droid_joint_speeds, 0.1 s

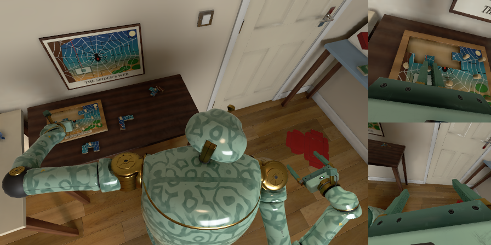R joints -49 6 103 140 -78 90 -95, 180 -445 250, 89 17 -43, 36 -85 40, 110. L joints 84 103 -103 100 54 -19 -127, 441 640 43, 68 22 -70, 30 -95 0, 10. Torso joints 236. Base. Camera -129 121 1035, 51 -9 -85, -1 -100 9

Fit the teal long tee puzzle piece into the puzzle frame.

[0.00, 0.00, 0.00, 0.01, 0.00, 0.00, 0.00, 0.00, 0.02, 0.00, -0.06, 0.00, -0.10, 0.03, 0.07, 1.00, 0.000, 0.000, 0.000, 0.00]
